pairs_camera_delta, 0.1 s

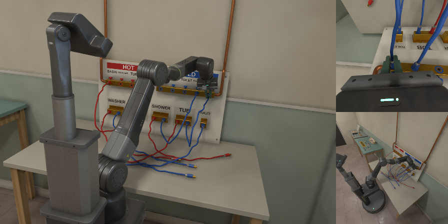R 234 -92 1468, 19 66 73, -97 1 24, 9. Base. Camera 1531, 6 -94 -34

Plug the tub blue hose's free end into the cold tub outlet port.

position x=+1 y=+0 z=+2 grip=+1
